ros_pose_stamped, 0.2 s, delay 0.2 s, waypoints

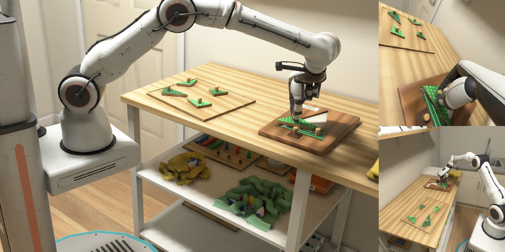R 665 -306 65, 2 -1 -100, 64 76 0, 1, tips 22 51 177, 23 82 178, 9 64 89, -14 61 79, -31 59 72. Camera -398 -1090 639, 55 71 -44, 79 -61 1
pose: {position: {x: 0.6649, y: -0.3056, z: 0.0650}, orientation: {x: 0.343, y: 0.939, z: -0.001, w: 0.008}}
gripper: {position: 0.0013}
thumb: {thumb_x: 0.0221, thumb_y: 0.0505, thumb_z: 0.1769}
index: {index_x: 0.0228, index_y: 0.0821, index_z: 0.1781}
middle: {middle_x: 0.0093, middle_y: 0.0643, middle_z: 0.0893}
ring: {ring_x: -0.0142, ring_y: 0.0613, ring_z: 0.0795}
little: {little_x: -0.0310, little_y: 0.0594, little_z: 0.0723}

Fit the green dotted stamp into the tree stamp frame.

pose: {position: {x: 0.6645, y: -0.3037, z: 0.0649}, orientation: {x: 0.343, y: 0.939, z: -0.001, w: 0.008}}
gripper: {position: 0.0000}
thumb: {thumb_x: 0.0234, thumb_y: 0.0605, thumb_z: 0.1742}
index: {index_x: 0.0240, index_y: 0.0730, index_z: 0.1750}
middle: {middle_x: 0.0092, middle_y: 0.0633, middle_z: 0.0899}
ring: {ring_x: -0.0146, ring_y: 0.0611, ring_z: 0.0795}
little: {little_x: -0.0302, little_y: 0.0591, little_z: 0.0729}
